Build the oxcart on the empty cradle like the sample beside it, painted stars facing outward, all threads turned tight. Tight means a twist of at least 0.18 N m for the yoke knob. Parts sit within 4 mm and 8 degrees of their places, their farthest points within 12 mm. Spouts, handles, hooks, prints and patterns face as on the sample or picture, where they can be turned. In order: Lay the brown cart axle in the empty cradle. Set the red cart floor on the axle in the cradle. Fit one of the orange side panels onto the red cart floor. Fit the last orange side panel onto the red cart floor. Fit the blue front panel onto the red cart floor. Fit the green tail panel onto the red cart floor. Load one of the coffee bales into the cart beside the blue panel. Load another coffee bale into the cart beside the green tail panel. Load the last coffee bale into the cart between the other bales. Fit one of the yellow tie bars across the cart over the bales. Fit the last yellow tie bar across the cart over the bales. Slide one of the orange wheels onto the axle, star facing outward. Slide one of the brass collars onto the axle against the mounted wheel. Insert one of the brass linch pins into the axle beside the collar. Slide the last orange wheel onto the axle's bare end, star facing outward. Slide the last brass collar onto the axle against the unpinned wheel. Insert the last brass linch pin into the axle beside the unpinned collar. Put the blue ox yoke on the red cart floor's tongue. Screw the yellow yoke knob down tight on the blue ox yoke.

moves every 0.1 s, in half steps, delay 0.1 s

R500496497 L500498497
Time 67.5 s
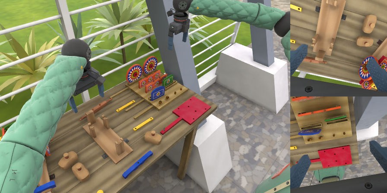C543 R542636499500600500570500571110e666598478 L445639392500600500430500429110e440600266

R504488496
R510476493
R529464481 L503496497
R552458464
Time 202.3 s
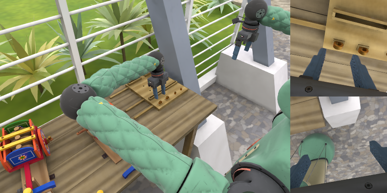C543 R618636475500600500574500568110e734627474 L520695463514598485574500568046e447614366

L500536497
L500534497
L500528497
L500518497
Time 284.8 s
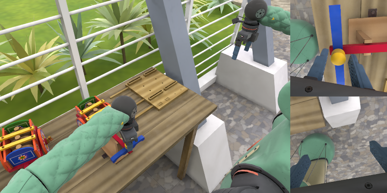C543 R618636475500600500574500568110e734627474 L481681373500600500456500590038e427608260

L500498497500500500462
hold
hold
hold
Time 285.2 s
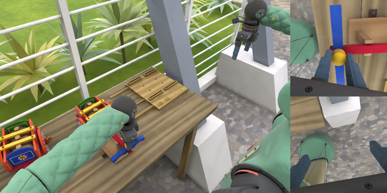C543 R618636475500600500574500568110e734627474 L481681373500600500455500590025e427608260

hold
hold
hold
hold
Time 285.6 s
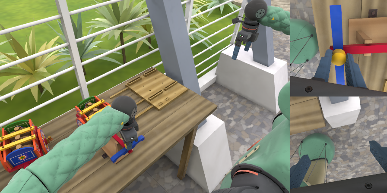C543 R618636475500600500574500568110e734627474 L481681373500600500456500590024e427608260

hold
L498498499
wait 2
L498500499500516500500
L498500499500538500500
L498500499500566500500e496506505
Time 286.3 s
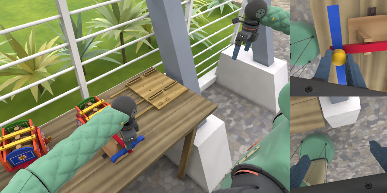C543 R618636475500600500574500568110e734627474 L481681373500600500464500593024e427608260

L498500499500592500500
L498500499500602500500e496506505
L498500499500606500500
L498500499500604500500e496506505
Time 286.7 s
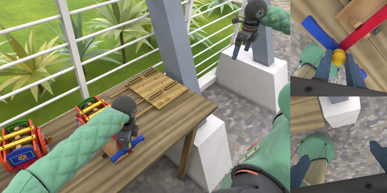C543 R618636475500600500574500568110e734627474 L481681373500600500531500595024e427610260

L498500499500604500500
L498500499500606500500e496506505
L498500499501606498500
L498500499500606500500e496506505
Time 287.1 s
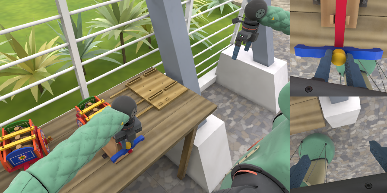C543 R618636475500600500574500568110e734627474 L481682373500600500589500545024e426611260

L498500499500606500500
L498500499501606498500e499506504
L498500499501606498500
L498500499500604500500
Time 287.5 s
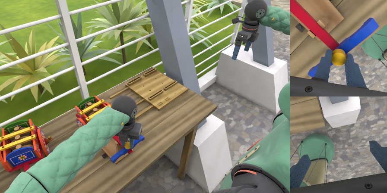C543 R618636475500600500574500568110e734627474 L481682373500600500595500468024e426612260

L498500499500606500500e496510505
L498500499500606500500
L498500499500604500500e498504506
L498500499500604500500
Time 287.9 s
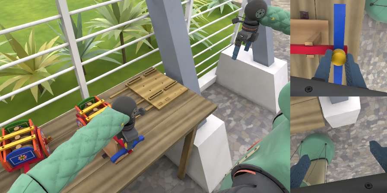C543 R618636475500600500574500568110e734627474 L481682373500600500544500410024e426614260

L498500499500608500500e498506506
L498500499500606500500
L498500499500606500500e497504503
L498500499500606500500
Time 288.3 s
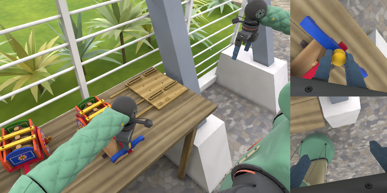C543 R618636475500600500574500568110e734627474 L481682373500600500466500406024e426616260

L498500499500606500500
L498500499500604500500e499502510
L498500499500602500500
L498500499500578500500
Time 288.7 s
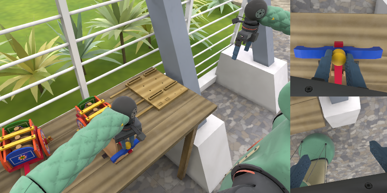C543 R617636475500600500574500568110e734627474 L481682373500600500410500457024e426616260

L498500499500552500500
L500500500500524500500
L500500500500508500500
hold
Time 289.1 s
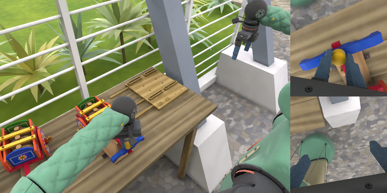C543 R618636475500600500574500568110e734627474 L481682373500600500401500489024e425618260

hold
L498500499500500500514
hold
hold
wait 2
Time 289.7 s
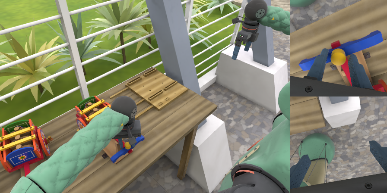C543 R618636475500600500574500568110e734627474 L480682373500600500401500489038e425618260

hold
L501496498500492500500
L501496498500476500500
L500496497500450500500e500492506
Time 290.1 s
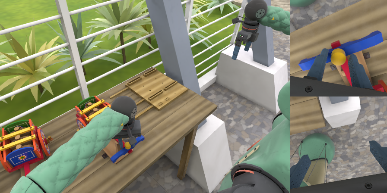C543 R618636475500600500574500568110e734627474 L481682373500600500401500487038e425618260

L500496497500420500500
L500496497500402500500e499496504
L500498497500398500500
L500498497500398500500e501492508
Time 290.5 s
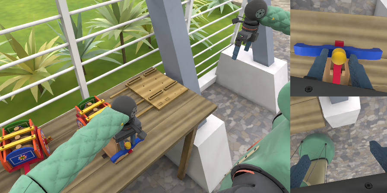C543 R618636475500600500574500568110e734627474 L481681373500600500423500436038e426616260

L500498497502396501500
L500498497502396501500e500494503
L500500497500396500500
L500498497500396500500e499494507
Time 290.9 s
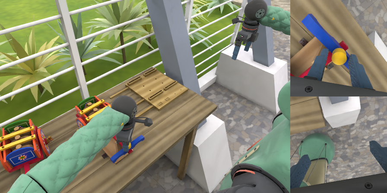C543 R618636475500600500574500568110e734627474 L481682373500600500491500400038e426615260

L500498497500394500500
L500496497501396498500e502492504
L500498497501396498500
L500498497500394500500
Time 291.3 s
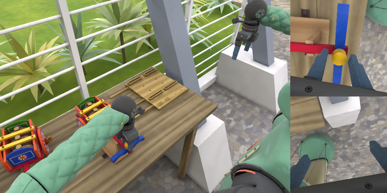C543 R617636475500600500574500568110e734627474 L480681373500600500564500423038e426613260

L500498497500398500500e501494508
L501498498500398500500
L501498498500396500500e501490508
L500498497500396500500
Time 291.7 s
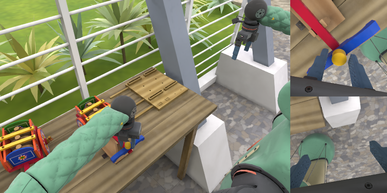C543 R617636475500600500574500568110e734627474 L481681373501600500600499493038e426612260

L498498496500394500500
L500498497500396500500e501494508
L500498497499398502500
L500498497499396502500e499488507
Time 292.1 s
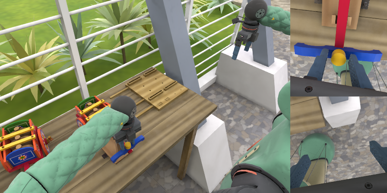C543 R617636475500600500574500568110e734627474 L481682373501600500575499566038e427611260

L500498497500394500500
L500498497500396500500
L500498497500398500500e501492508
L500498497502412501500
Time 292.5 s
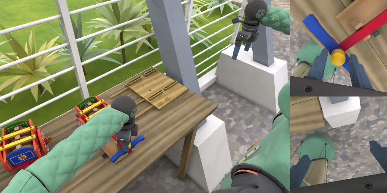C543 R618636475500600500574500568110e734627474 L480681373500600500505500600038e427610260

L501496498502438501500
L501498496500466500500
L500498497500486500500
hold
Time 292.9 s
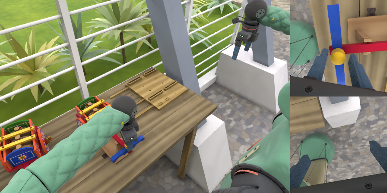C543 R618636475500600500574500568110e734627474 L481681373500600500457500590038e427608260

hold
L500498497500500500462
hold
hold
hold
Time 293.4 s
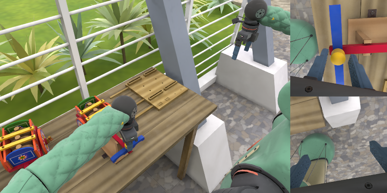C543 R618636475500600500574500568110e734627474 L481681373500600500456500590030e427608260

hold
hold
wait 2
L498500499500518500500
L498500499500538500500e498500506
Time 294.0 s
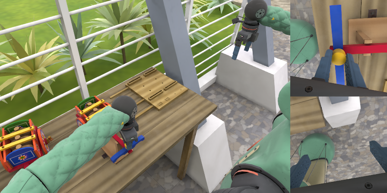C543 R618636475500600500574500568110e734627474 L481681373500600500456500590024e427608260

L498502499501566498500
L498502499500590500500e498506509
L498502499500602500500
L498500499500606500500e496510505
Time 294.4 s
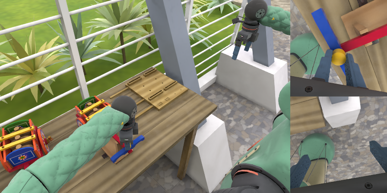C543 R618636475500600500574500568110e734627474 L481681373500600500501500600024e427609260

L500500497500606500500
L500500497500606500500e498506506
L500500497500608500500
L500500497500606500500e498506506
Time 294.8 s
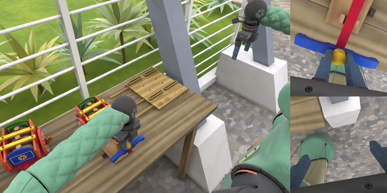C543 R617636475500600500574500568110e734627474 L481681373500600500572500570024e427611260

L500500497500606500500
L500500497500606500500e496508505
L500500497500606500500
L498500499500606500500e496506505
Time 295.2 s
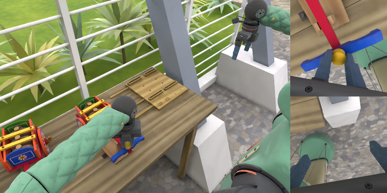C543 R618636475500600500574500568110e734627474 L481681373500600500600500497024e426612260

L498500499500604500500
L498500499500604500500e498504506
L498500499500606500500
L498500499500602500500e498506509
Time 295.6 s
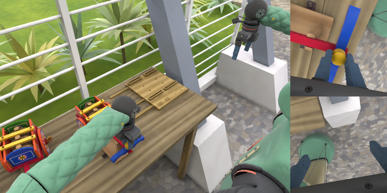C543 R618636475500600500574500568110e734627474 L481682373500600500567500426024e426613260

L498500499500604500500
L498500499500606500500e498506509
L498500499500604500500
L498500499500602500500e498506506
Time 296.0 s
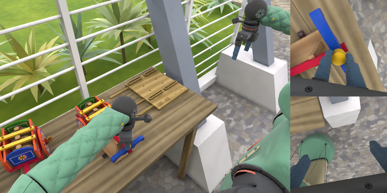C543 R618636475500600500574500568110e734627474 L481682373500600500494500400024e426615260

L498500499500604500500
L498500499500604500500e498504506
L498500499500602500500
L498500499500600500500
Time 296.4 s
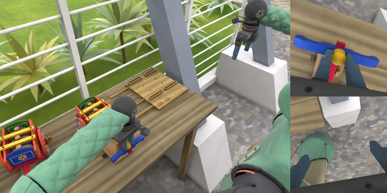C543 R618636475500600500574500568110e734627474 L481682373500600500425500434024e426616260

L498500499500576500500e498504506
L498500499500550500500
L498500499500524500500
hold
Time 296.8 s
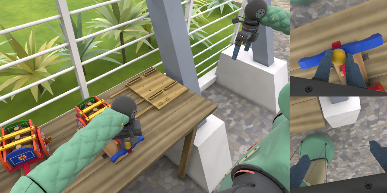C543 R618636475500600500574500568110e734627474 L481682373500600500401500486024e425617260

hold
L498500499500500500514
hold
hold
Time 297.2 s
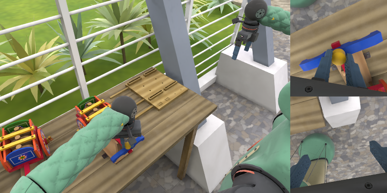C543 R618636475500600500574500568110e734627474 L481682373500600500401500490025e425617260

hold
L501498498500496500500
L503496497500482500500
L501494496500464500500
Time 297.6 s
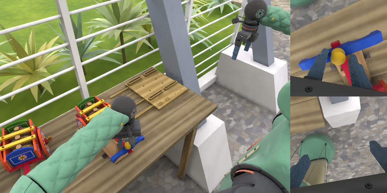C543 R617636475500600500574500568110e734627474 L480682373500600500401500487038e425617260

L500496497502436501500e500492506
L500498497502408501500
L500498497500396500500e499494504
L500498497501398498500
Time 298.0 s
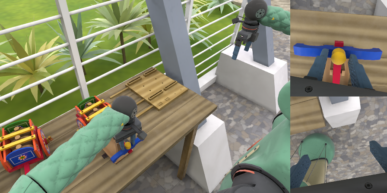C543 R618636475500600500574500568110e734627474 L481682373500600500423500436038e426616260

L501496498500398500500e499492507
L500498497500396500500
L500498497500396500500e501494508
L500498497500394500500
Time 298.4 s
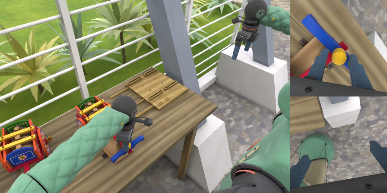C543 R618636475500600500574500568110e734627474 L481681373500600500490500400038e426615260

L500498497500396500500e499494504
L500498497500396500500
L500498497502398501500e500494506
L500498497502396501500
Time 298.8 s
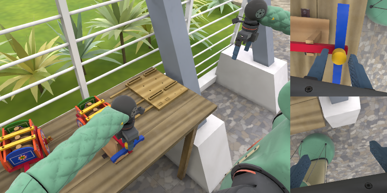C543 R618636475500600500574500568110e734627474 L481681373500600499565500424038e426614260

L500498497500396500500e499496504
L500498497501396498500
L501498498500394500500e499492507
L500498497500398500500
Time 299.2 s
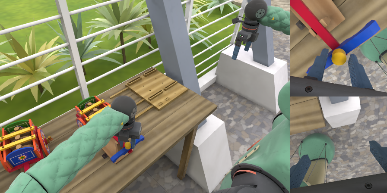C543 R618636475500600500574500568110e734627474 L481682373500600500600500493038e426613260

L500498497502396501500e502490507
L500498497500394500500
L500496497500396500500
L500498497500396500500e501492508
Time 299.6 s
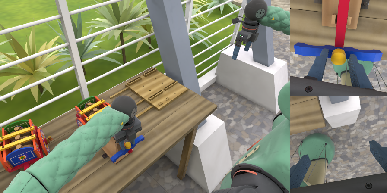C543 R618636475500600500574500568110e734627474 L481681373500600500575500566038e427611260

L500498497500398500500
L500498497500396500500e500490506
L500500497500394500500
L501498498500400500500
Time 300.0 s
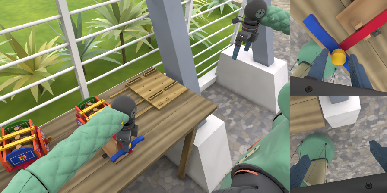C543 R618636475500600500574500568110e734627474 L481682373500600500506500600038e427609260

L500498497500422500500e501492508
L500498497500450500500
L500496497500476500500
L500498497
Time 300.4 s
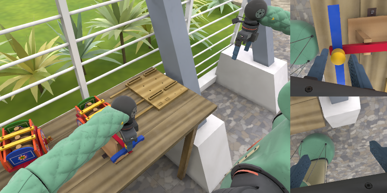C543 R618636475500600500574500568110e734627474 L481681373500600500456500590038e427608260

hold
L500498497500500500462
hold
hold
hold
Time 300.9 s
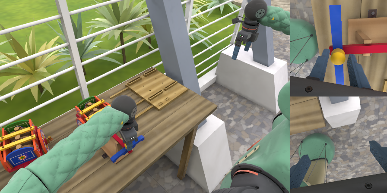C543 R617636475500600500574500568110e734627474 L481681373500600500455501589025e427608260

hold
hold
L500500500502516501500
L500502500502538501500
